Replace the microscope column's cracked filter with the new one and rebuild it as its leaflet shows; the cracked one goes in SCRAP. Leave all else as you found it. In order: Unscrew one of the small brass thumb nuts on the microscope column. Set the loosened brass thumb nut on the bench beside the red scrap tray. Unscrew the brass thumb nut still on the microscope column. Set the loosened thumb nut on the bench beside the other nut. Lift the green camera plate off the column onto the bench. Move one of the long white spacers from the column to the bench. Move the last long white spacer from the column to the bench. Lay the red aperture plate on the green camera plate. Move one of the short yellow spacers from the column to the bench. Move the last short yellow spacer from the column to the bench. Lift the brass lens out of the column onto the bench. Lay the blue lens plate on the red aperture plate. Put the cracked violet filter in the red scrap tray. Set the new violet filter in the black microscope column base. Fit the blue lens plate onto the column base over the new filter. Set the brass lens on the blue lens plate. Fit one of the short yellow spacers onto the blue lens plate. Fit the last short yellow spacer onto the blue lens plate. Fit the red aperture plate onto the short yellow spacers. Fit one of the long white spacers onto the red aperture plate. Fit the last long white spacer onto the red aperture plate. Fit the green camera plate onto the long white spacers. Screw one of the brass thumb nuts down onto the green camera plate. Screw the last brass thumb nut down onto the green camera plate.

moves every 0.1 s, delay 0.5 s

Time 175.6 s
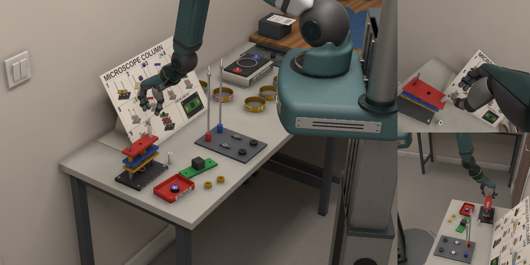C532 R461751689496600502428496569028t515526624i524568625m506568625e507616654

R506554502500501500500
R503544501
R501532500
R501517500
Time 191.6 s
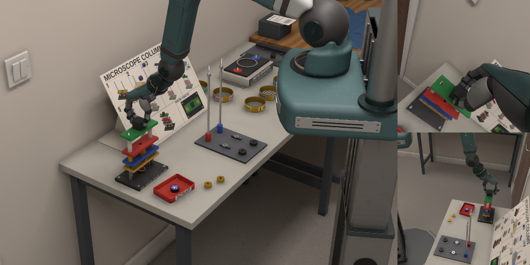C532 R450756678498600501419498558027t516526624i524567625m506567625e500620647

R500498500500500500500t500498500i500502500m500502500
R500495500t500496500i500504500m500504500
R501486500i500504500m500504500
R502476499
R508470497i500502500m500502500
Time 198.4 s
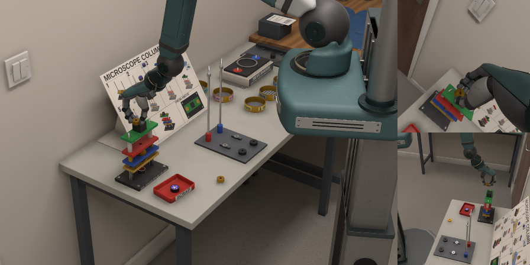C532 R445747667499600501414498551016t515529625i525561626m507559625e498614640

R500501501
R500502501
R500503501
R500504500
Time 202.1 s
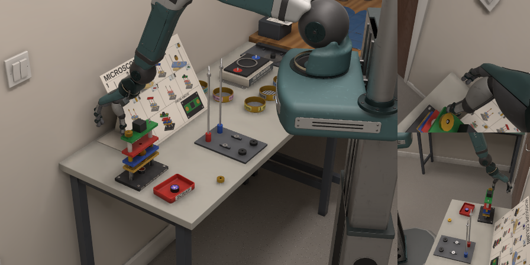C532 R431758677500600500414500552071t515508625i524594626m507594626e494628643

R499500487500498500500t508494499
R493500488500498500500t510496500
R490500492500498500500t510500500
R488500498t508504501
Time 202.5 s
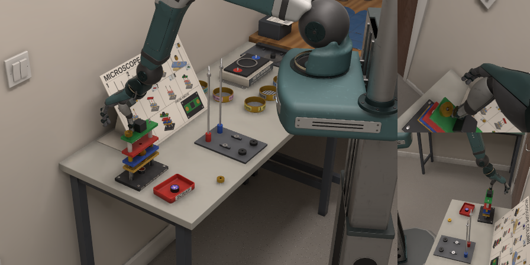C532 R435758675500600500415500552074t510504625i524594626m507594626e495626643

R488500502t503506501
R490500505
R493499508500501500500t497506501
R497500511t495505500
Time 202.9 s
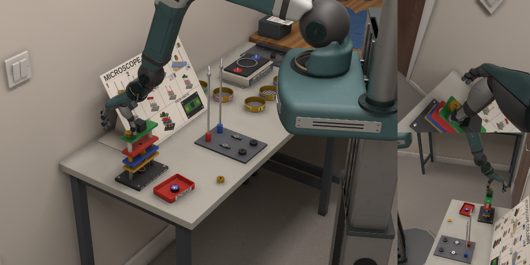C532 R434758670500600500413500549085t515494623i524594626m507594626e494626641

R501500512500502500500t493505500
R506501511500502500500t489504500
R510501508t487500500
R513501503500501499500t488496499
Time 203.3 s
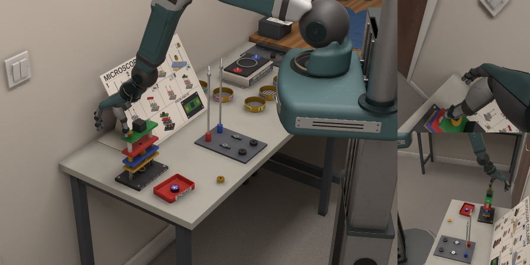C532 R430758671500600500413500549081t523498624i524594626m507594626e493628641

R513501497t491493499
R511501492t494491499
R508501490500499500500t498490499
R504501488500498500500t502491499
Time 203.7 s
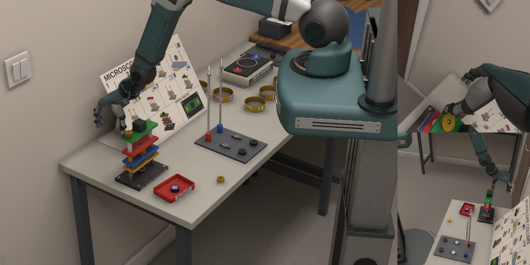C532 R430758676499600500414500552071t521507625i524594626m507594626e494628643

R500500487500498500500t505493500
R495500489500498500500t507497501
R491500493500498500500t508500501
R489500497t506503501
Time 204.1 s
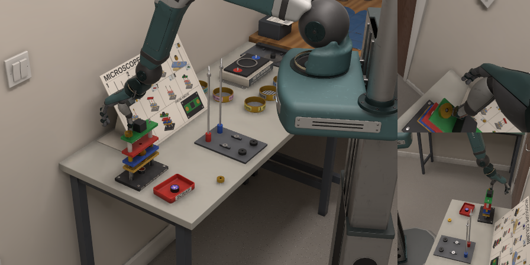C532 R435758675500600500415500552074t508504624i524594626m507594626e495626643

R488499501500499500500t505506501
R489500505t502508501
R491500510500501500500t500509501
R496500513t497510501
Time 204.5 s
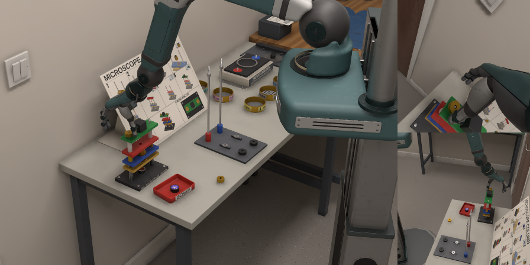C532 R434758671500600500413500550086t511493623i524594626m507594626e494626641

R501500513500502500500t493509501
R506500511t489508501
R510501509501501500500t487505501
R513502504501501500500t484499500
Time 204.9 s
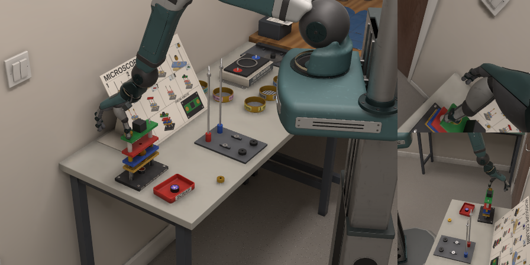C532 R430758671500600500413500549084t521494624i524594626m507594626e493628641

R512501497t488495499
R510501491t491492499
R506500490500499500500t498493499
R503501489500498500500t503493500
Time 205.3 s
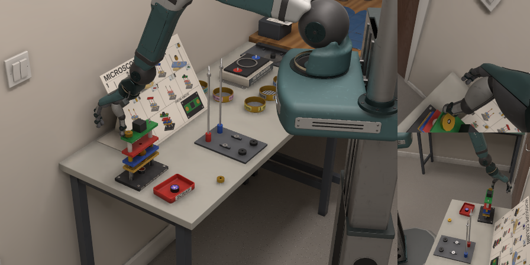C532 R430758676500600500414500552071t523508625i524594626m507594626e494628643

R499500489500498500500t505495500
R495500489500498500500t508497500
R491500491500498500500t510499500
Rt510502501
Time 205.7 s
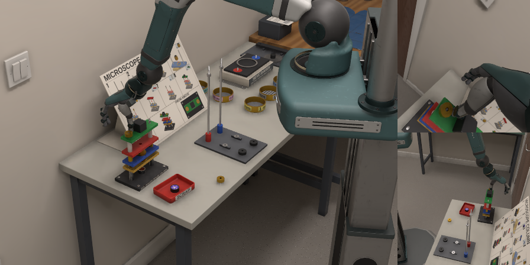C532 R435758675500600500415500552074t507504624i524594626m507594626e495627643

Rt508505501
Rt505506501
Rt503507501
R498499501t500506501
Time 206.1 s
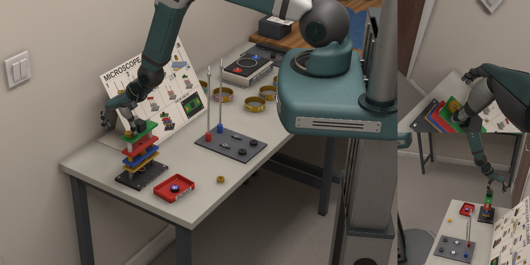C532 R434758671500600500413500549084t509495623i524594626m507594626e494626641

R494499501t498505501
R491500503t496505501
R490500506t495505500
R492500509t494506500
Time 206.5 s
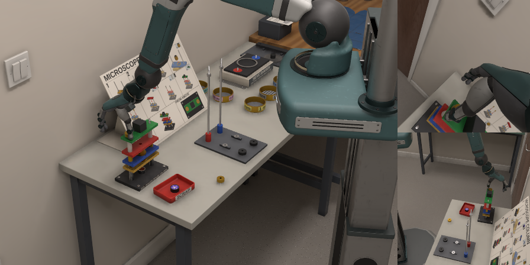C532 R433758670500600500413500549081t520498624i524594626m507594626e493627640

R496500512500501500500t492506500
R501500513500502500500t489505500
R506501511500502500500t486503500
R510501507t486498499
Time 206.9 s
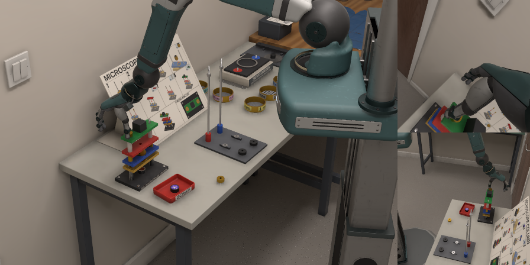C532 R430758671500600500413500549080t521498624i524594626m507594626e493628640

R512501502500501500500t491495499
R512500498t497494500
R510501494t504495500
R507500491500499500500t507496501
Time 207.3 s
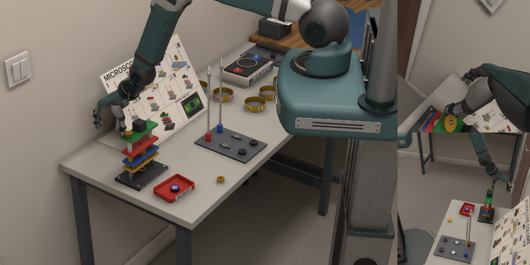C532 R430758676500600500414500552071t517507625i524594626m507594626e494629642

R502500489500498500500t508497500
R498500488500498500500t509497500
R494500489500498500500t510499500
R490500493500498500500t510503501
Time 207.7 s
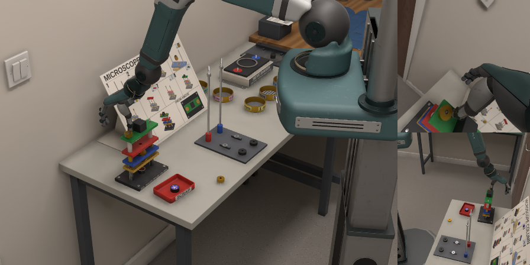C532 R434758676500600500415500553076t508503624i524594626m507594626e495627643

R488500498t507505501
R487499502500499500500t503506501
R490499506500500500500t500506501
R493500509500501500500t497506501
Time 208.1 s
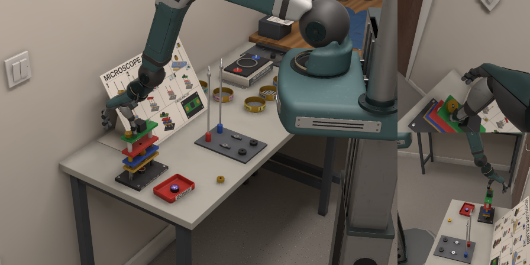C532 R435759671500600500414500550083t512496624i524594626m507594626e494626641

R497501511t495504500
R501501512500502500500t493503500
R506500511500502500500t489502500
R510501508t487499500
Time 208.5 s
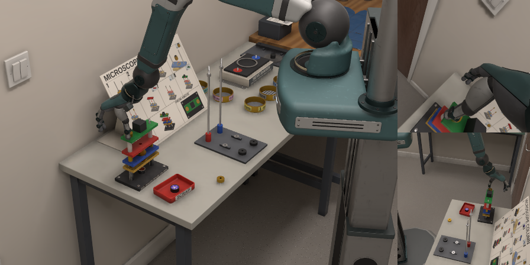C532 R430758671500600500413500548081t522498624i524594626m507594626e493628640

R513501502500501500500t488495499
R513501497t491492499
R511500493t495490499
R508500490500499500500t499490499
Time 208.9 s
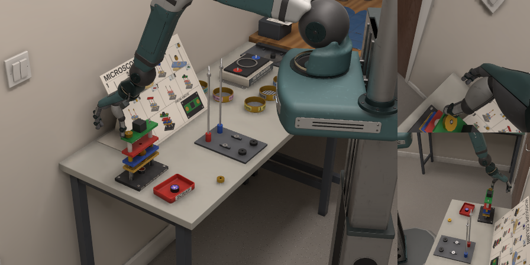C532 R429758675500600500414500551074t524505625i524594626m507594626e494629642

R504501488500498500500t503492499
R499500488500498500500t505495500
R494500490500498500500t506498500
R491500493500498500500t506501500
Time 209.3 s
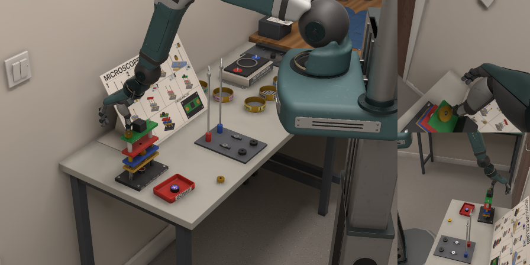C532 R434758676500600500415500553073t509506625i524594626m507594626e495627643

R489500497500498500500t506504501
R488499501t504505501
R488499506500500500500t502507501
R490500509t500509501
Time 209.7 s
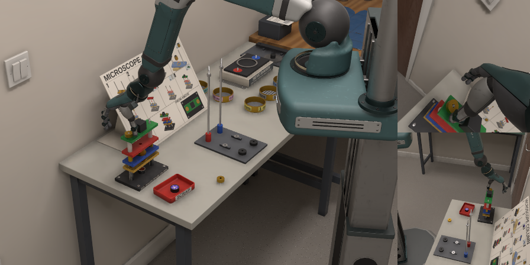C532 R435759672500600500414500550084t510495623i524594626m507594626e494626641

R495500508t496510501
Rt493509501
Rt490508501
Rt487506500
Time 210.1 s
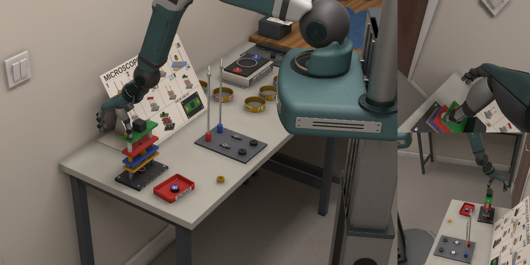C532 R431759670500600500413500549086t519493623i524594626m507594626e493628640

R499501500t486505500
Rt484503499
R501501504500500500500t485499499
R504501508500501500500t488496499
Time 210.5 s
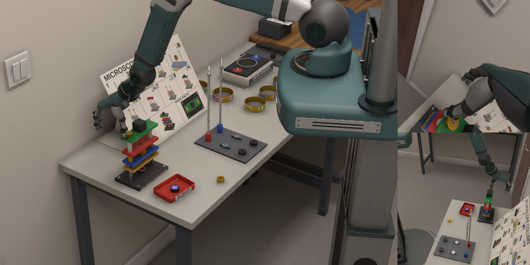C532 R429758672500600500413500550078t524501624i524594626m507594626e493629641

R507501509500502500500t493493499
R510501507500502500500t497492499
R510500504t503494500
R511500500t506496501
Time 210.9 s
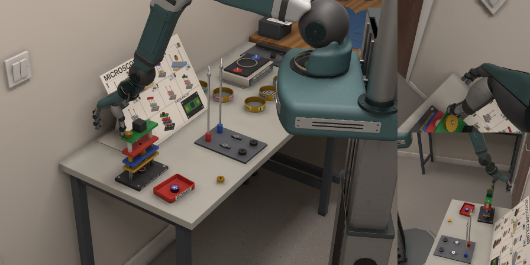C532 R429758673500600500413500550070t515508625i524594626m507594626e493629641

R510500495t507498501
R508500492t507500501
R503500489500499500500t508499500
R498500488500498500500t508500500
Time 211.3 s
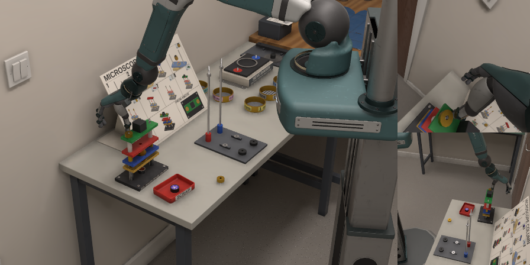C532 R432759677500600500415500552077t506502624i524594626m507594626e495628643

R494500489500498500500t509501500
R491499492500498500500
R492499496t507506501
hold
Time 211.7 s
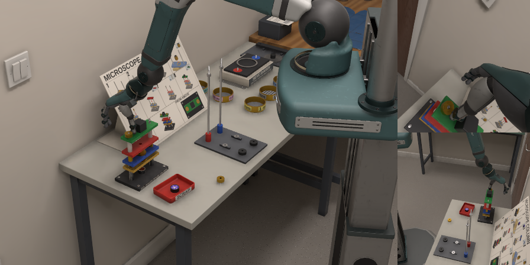C532 R436759674500600500415500552079t510500624i524594626m507594626e495626643

Rt501506501
Rt499506501
R499500500t497506501
R495500501t495505501
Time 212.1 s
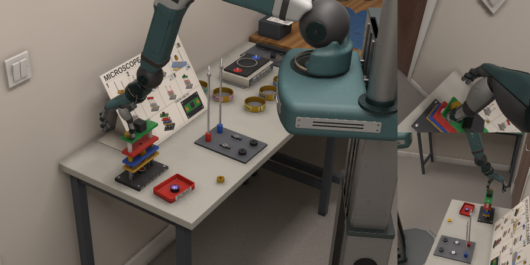C532 R433759670500600500413500549082t519497624i524594626m507594626e493627640

R491500502t494504500
R490500506t493504500
R491500509t492505500
R495500512500501500500t491505500
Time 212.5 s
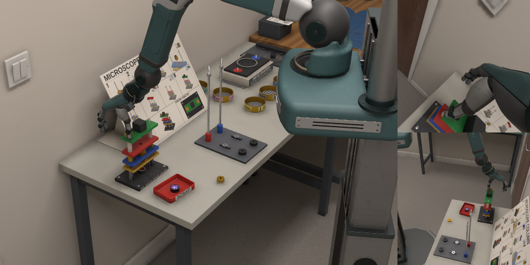C532 R433759670500600500413500549079t521499624i524594626m507594626e493627640

R500500512500501500500t488505500
R501500509t484506500
Rt482505500
R501500502501499500500
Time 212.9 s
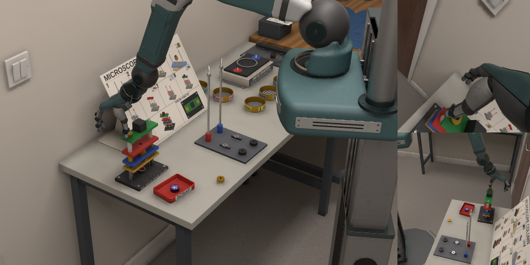C532 R430759671500600500413500549080t522499624i524594626m507594626e493628641

Rt478500498
R499500496t488497498
R498500497t502504500i500497500m500496500
R498500504t509511501i500490500m500488500
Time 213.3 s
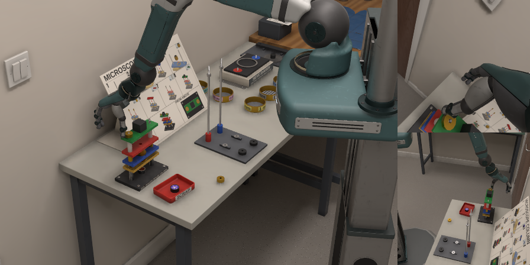C532 R430758675500600500414500552073t525505625i524594626m507594626e494629642

R498498510500501500500t510511501i500490500
R498488508t506510501i500490500m500488500
R501476503t503503500i500489500m500489500
R512466500500501500500t501502500i500490500m500495500
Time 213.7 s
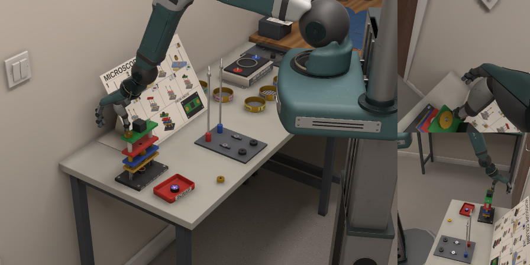C532 R430758675500600500414500551074t504505623i524594626m507594626e494629642

R526464498500502500500t500502500i500494500m500495500
R541476496500504500500t500503500i500497500
R552492494500505500500i499497499m500497499
R557505493499505499500t501513498i499492499m499493498
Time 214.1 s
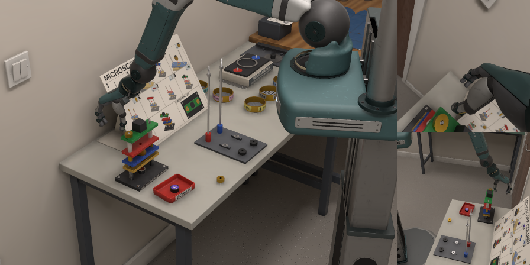C532 R429754678500600500414500552047t515517625i524580626m507578626e495626643

R558512494500505499500t500501500i500500499m499500500
R558516494500506499500i500502500
R558516494500507500500m500503501
R557518494499507499500
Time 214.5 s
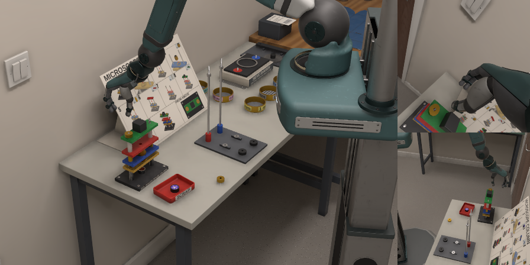C532 R441744677499600500416499555040t515519625i524574626m507573626e501611643

R556520494500507499500
R554523495500508500500
R553527495500509500500
R550532496500509499500
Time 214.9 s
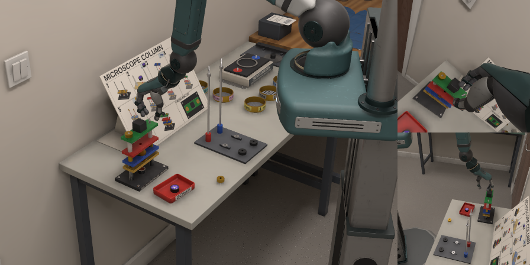C532 R465749674499600500421499561035t515522624i524572625m506572625e505610648

R547536496500508499500
R542542496500508500500
R536547497500508500500
R527552498500506500500
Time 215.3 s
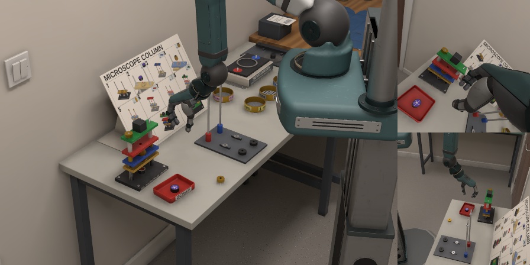C532 R487757671499600500428499570037t515521625i523573625m506573625e509618657

R519553498500504500500
R511546499
R505535500
R502520501500500500500
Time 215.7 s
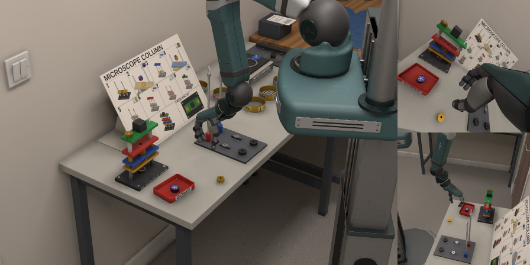C532 R505773668500600500437500578037t515521625i523573625m506573625e513638666

hold
R500501501
hold
hold
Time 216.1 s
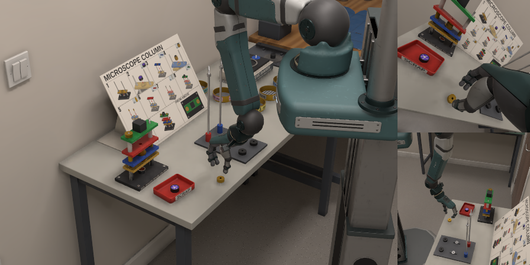C532 R512793668500600500441500581037t515521625i523573625m506573625e517658668

hold
R500504500500500500500
R500509501
R501511501
R501510501
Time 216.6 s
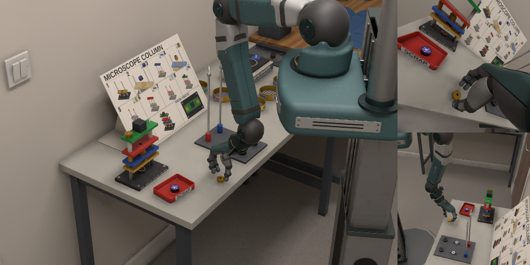C532 R512797668500600500441500581037t515521625i523573625m506573625e517660668

R500506501
R500503501
hold
hold
Rt500507500i500496500m500495500
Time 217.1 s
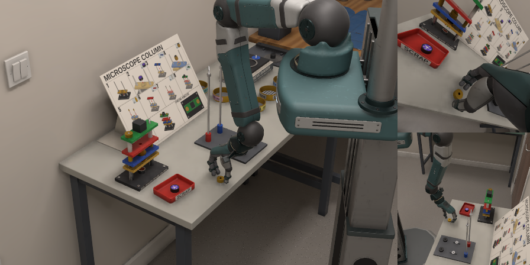C532 R512800668500600500442500581037t515521625i523573625m506573625e518663667

hold
Ri500496500m500495500
Rt500505500i500496500m501495500
Rt500505500i500496500m501495500
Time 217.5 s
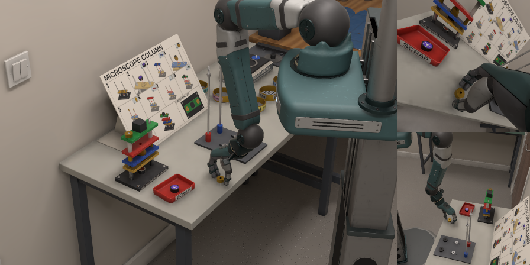C532 R513801668500600500442500581037t515521625i523573625m506573625e518664667

Rt500505500i500496500m500495500
Rt500505500i500496500m500495500
Rt500500499i500496500m500500499
Rt500505499i500499500m500498499
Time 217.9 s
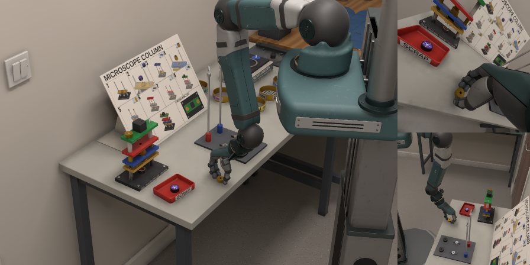C532 R513801668500600500442500581025t515528625i523568625m506567625e518664667

Rt501510497i500498499m500496498
R500498500t501513497i499497499m499495499
R500489500t501509498i499497499
R499476500i499496499
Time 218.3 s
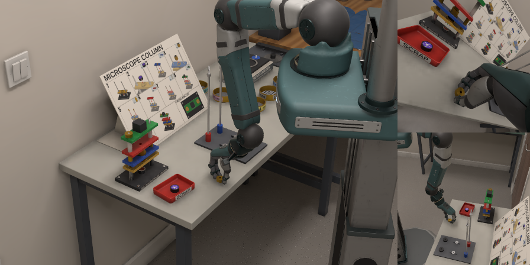C532 R513801668500600500442500581019t515530625i524564626m507563626e518664667

R495462502t500508498i500495499m500495498
R490452503500498500500
R482449506500497500500t500510497i499494498
R476450508500496500500t500511497i499494498m500495498
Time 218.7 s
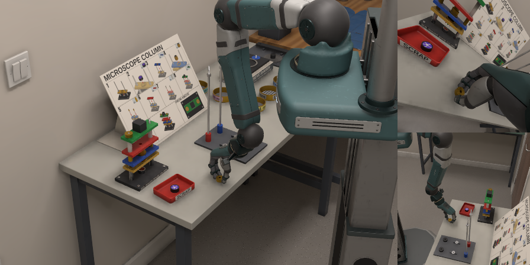C532 R513799668500600500442500581017t516532624i523565625m506563626e518662667

R469454510500495500500t500512496
R464458512500494500500
R459463513500494500500m500494498
R456467514500494501500
